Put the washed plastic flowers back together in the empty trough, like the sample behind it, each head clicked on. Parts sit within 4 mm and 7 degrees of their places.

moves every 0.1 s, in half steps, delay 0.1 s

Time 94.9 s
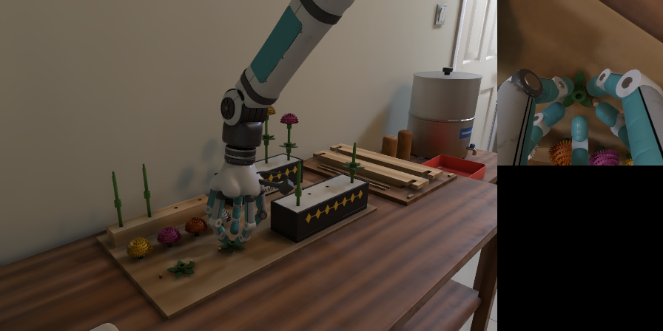C520 R488597423489599491403487477033t500476647i523492646m515520646r485520646l477493646e549464377

R503516500
R502506501
hold
R501500498
hold
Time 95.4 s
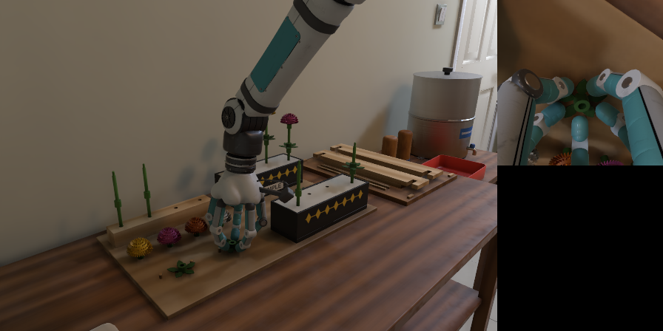C520 R488600423489599491403487477033t500476647i523492646m515520646r485520646l477493646e548467378

Rt500502500i499500500m499500500r501499500l501500500
R501500498503498497500t500505500i496501500m497497500r503497500l504501500
R501500498505498494500t500505500
R500500497506500492500t500505500i496502500m498496500r503496500l504501500
R500500497508500491500t500505500i496502500m498496500r502496500l504501500
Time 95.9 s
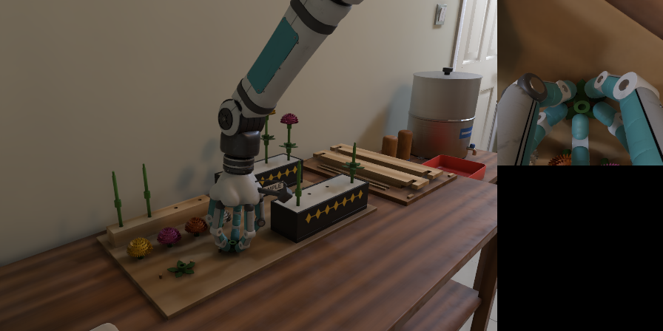C520 R488601423492600494403491476026t500481647i520493646m512518646r488518646l480493646e548467378

R500500497509500489500t500505500i496502500m498496500r502496500l499500500
R501500498509500489500t500506500i495501500m501500500r500499500
Ri495501500
Rt500500499i494501499
